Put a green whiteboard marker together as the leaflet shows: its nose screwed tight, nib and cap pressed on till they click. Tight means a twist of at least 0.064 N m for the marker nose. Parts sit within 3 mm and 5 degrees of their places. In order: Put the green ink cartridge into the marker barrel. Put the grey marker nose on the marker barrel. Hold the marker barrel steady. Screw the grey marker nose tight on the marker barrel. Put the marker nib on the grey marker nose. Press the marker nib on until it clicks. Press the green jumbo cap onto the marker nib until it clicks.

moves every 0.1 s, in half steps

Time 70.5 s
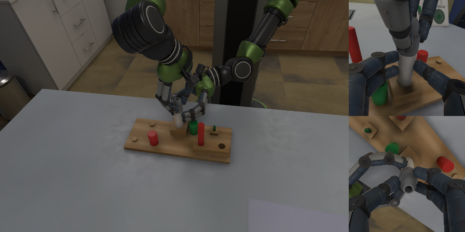C546 R494601359499600500414499448017t500483645i512517646m488516646e492518430 L495612361444516419418500557017t500517645i512482646m488483646e586542436

R502498501500628497500
R503498503498630499500
R502498501498630499500
R502498501498630499500
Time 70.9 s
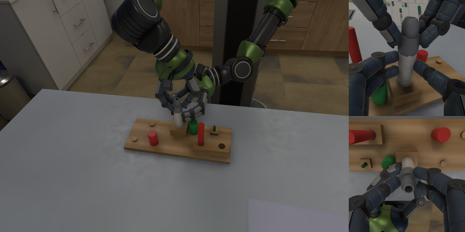C546 R494601359499600500403499523017t500483645i512517646m488516646e492529445 L495612361444516419418500557017t500517645i512482646m488483646e586542436

R502498501498630499500
R502498501498628499500
R499498502498628499500
R499498502498626499500
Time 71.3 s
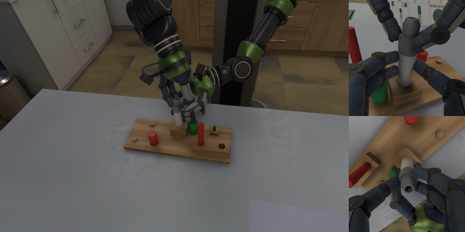C546 R494601359500600501446500584017t500483645i512517647m488516646e495536457 L495612361444516419418500557017t500517645i512482646m488483646e586542436

R500498500499620502500 Lt500485494i500511497
R501498498497588500500
hold
hold
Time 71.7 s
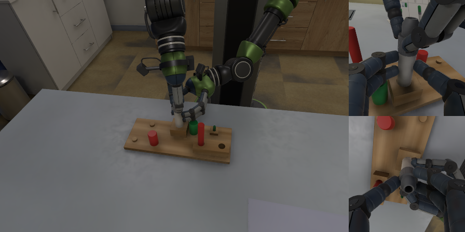C546 R494601358501600499491501600017t500483645i512517647m488516646e498538462 L495612361444516419418500557017t500517645i512482646m488483646e586542436

hold
Rt500514494i500487495
R500496503t500511495i500489496m500491497
Rt500504499i500496499m500497499
R500498503502502501500t500499500i500501500m500501500
Rt500498500i500502500m500502500
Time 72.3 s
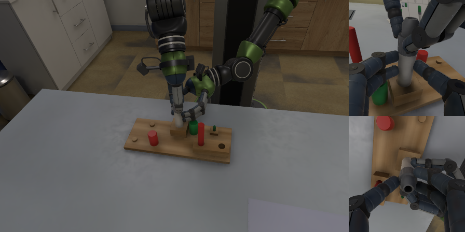C546 R493601358500600500491500600020t500481645i512518647m488517647e498538462 L495612361444516419418500557017t500517645i512482646m488483646e586542436

R500498503500500500500t500497500i500503500m500503500
R500498503500492500500t500497500i500504500m500504500
R500498503500482500500t500496500i500505500m500505500
R500500503500450500500
